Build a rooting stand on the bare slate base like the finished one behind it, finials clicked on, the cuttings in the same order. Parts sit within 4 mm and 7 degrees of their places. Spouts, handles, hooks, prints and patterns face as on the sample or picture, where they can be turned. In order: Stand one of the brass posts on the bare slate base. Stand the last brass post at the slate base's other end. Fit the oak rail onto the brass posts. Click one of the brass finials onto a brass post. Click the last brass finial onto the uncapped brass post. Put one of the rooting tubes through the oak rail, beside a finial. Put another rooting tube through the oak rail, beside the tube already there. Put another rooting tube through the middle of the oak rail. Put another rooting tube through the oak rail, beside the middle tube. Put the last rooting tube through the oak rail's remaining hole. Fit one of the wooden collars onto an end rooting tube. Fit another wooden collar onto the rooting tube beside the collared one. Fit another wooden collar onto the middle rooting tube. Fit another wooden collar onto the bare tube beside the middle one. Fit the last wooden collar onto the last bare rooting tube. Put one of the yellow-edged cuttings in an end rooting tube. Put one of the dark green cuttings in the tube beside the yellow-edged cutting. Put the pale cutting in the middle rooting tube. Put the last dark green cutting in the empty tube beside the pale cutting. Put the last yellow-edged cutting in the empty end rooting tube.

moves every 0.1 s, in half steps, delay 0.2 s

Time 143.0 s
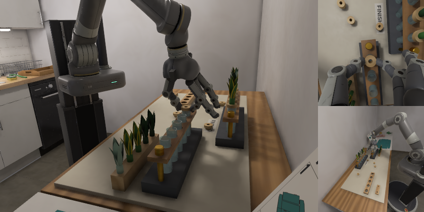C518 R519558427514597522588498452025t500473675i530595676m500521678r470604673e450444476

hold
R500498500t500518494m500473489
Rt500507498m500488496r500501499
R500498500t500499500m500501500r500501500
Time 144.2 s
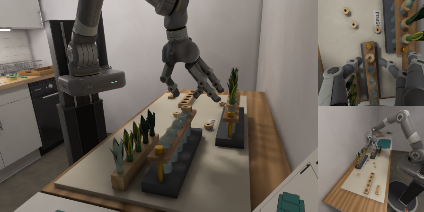C518 R519541428514597521588497452055t500459676i530612667m500538678r470612668e446439481

R521408537i500505496r500507494
R532420552i500508493r500508493
R538436566499498502500
R547460579497490503500
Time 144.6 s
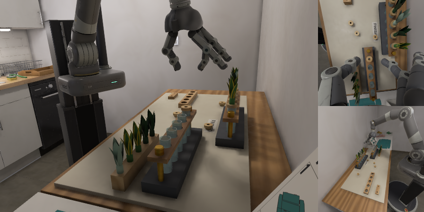C518 R524520436514597521588497452059t500458676i530619662m500540678r470621660e444434488

R551482586495482505500
R555502587493478504500i500501499
R555514589493476504500
R551522588493476504500
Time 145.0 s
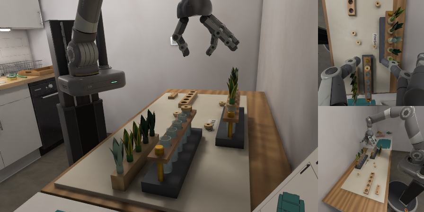C518 R535515454509598518593498463059t500458676i530624657m500540678r470624657e447433495

R551526586491478502500
R551528586491478502500
R551528586491478502500
R551528586491478502500
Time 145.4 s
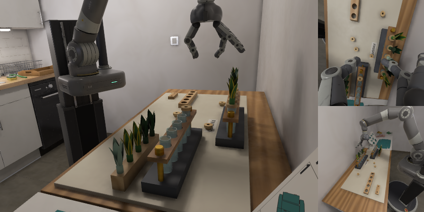C518 R547521474504599513598499480059t500458676i530624657m500540678r470624657e454435500

R551528586491478502500
R549530586492478500500
R549534586492478500500
R548542583490478499500
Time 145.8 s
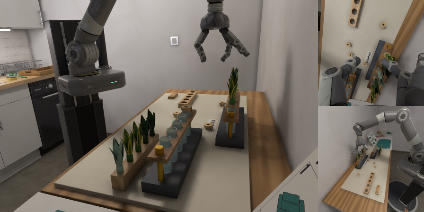C518 R559527493500600507600500497059t500458676i530624657m500540678r470624657e463439506

R547550579490478497500
R541560571494486498500
R537568564498494499500
R533578554
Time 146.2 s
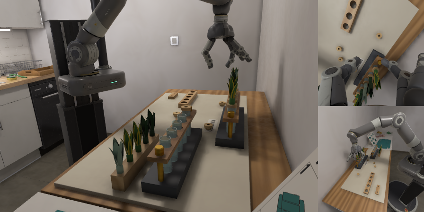C518 R569539511499600500599501512059t500458676i530624657m500540678r470624657e474446512

R527586545
R520592534
R514592525
R509582513
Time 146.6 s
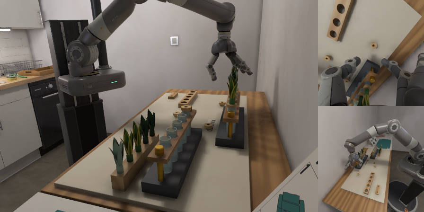C518 R576558521499600500599501513059t500458676i530624657m500540678r470624657e483456516

R503566505
R500546500
R500530500
R500516500
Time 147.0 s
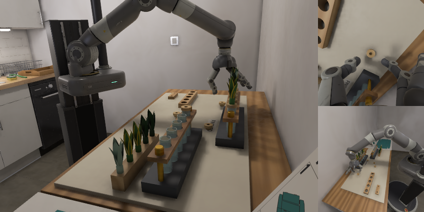C518 R577573523499600500599501513059t500458676i530624657m500540678r470624657e488463516

R498510499
hold
hold
hold
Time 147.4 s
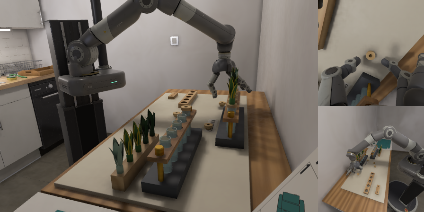C518 R577576523499600500599500513059t500458676i530624657m500540678r470624657e488464516

hold
R500510500t500504500m500495500
R500522500t500505500
R501530498499498498500m500495500
R501532498t500505500m500495500
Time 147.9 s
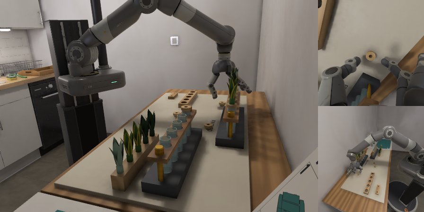C518 R577578523500600500599500513054t500460676i530624657m500537678r470624657e489465516

R498528499500500500500t500505500m500495500
R498524499m500494500
R500516500t500505500m500495500
R500508500t500505500m500495500
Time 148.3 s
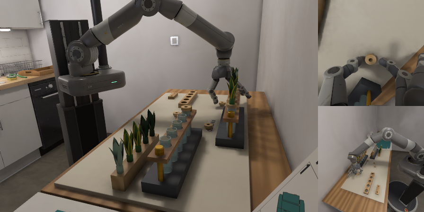C518 R577585523500600500599500513043t500465676i530624657m500531678r470624657e491467516

Rm500495500
Rt500504500m500495500
Rt500504500m500495500
Rt500504500m500495500
